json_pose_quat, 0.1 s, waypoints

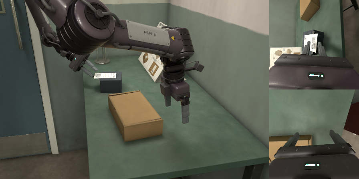R 564 -216 105, 14 -2 -99, -11 -99 0, 110. L 433 302 85, 51 -69 -52, -52 23 -82, 26. Base. Camera 112 -803 532, 40 81 -43, 90 -44 1
{"right": {"position": [0.564, -0.216, 0.105], "rotation": [0.005, 0.996, -0.054, 0.071], "gripper": 0.110}, "left": {"position": [0.433, 0.302, 0.085], "rotation": [0.084, -0.389, 0.778, -0.485], "gripper": 0.026}, "base": [0.000, 0.000, 0.000]}

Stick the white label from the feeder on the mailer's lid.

{"right": {"rotation": [0.003, 0.996, -0.052, 0.073]}, "left": {"position": [0.440, 0.294, 0.079], "rotation": [0.084, -0.390, 0.779, -0.485]}, "base": [0.001, 0.000, 0.000]}
